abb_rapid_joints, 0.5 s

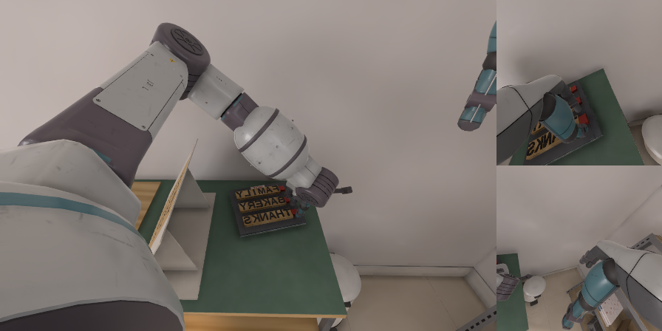R joints 118 20 -63 111 70 -113 81, 597 76 1374, 0 0 -100, 100 0 0, 119, tips 21 -14 152, 30 130 154, 6 130 155. L joints -57 132 41 111 52 -77 138, 657 375 877, 2 4 -100, -47 -88 -4, 17, tips 22 -32 153, 23 -85 155, 9 -55 88. Torso joints 508. Base. Camera 154 65 1493, 53 60 -60, 75 -66 0
T_ROB_R: MoveAbsJ [118.1,19.9,-63.3,111.2,69.6,-113.4,80.7], vmax, fine, tool0;
T_ROB_R: g_MoveTo 119.0;
T_ROB_R: Set_thumb [21.3,-13.6,151.9];
T_ROB_R: Set_index [29.9,129.6,153.6];
T_ROB_R: Set_middle [5.7,130.3,154.5];
T_ROB_L: MoveAbsJ [-56.6,131.8,40.8,111.1,51.8,-77.2,138.0], vmax, fine, tool0;
T_ROB_L: g_MoveTo 17.0;
T_ROB_L: Set_thumb [21.7,-32.3,153.0];
T_ROB_L: Set_index [22.7,-84.6,154.9];
T_ROB_L: Set_middle [8.9,-54.7,88.4];
Set_torso [508.3];
Set_base [0.0,0.0,0.0];

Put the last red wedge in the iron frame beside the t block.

T_ROB_R: MoveAbsJ [118.1,19.8,-63.4,111.1,69.5,-113.4,80.7], vmax, fine, tool0;
T_ROB_R: Set_thumb [21.2,-13.5,151.9];
T_ROB_R: Set_middle [5.7,130.2,154.5];
T_ROB_L: MoveAbsJ [-57.3,133.2,41.2,112.7,52.0,-78.6,140.5], vmax, fine, tool0;
T_ROB_L: g_MoveTo 17.5;
T_ROB_L: Set_thumb [22.0,-32.6,153.0];
T_ROB_L: Set_index [22.1,-85.0,154.9];
T_ROB_L: Set_middle [8.8,-54.6,92.7];
